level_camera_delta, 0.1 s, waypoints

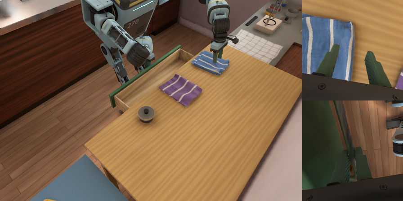R -8 976 1099, 14 98 -13, -73 19 66, 12. L 406 769 946, 14 99 -10, -68 2 -74, 46. Base. Camera 1745, 1 78 63, 100 -1 0

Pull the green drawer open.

R438500555514500515488 L499499500501500500500 B500500500
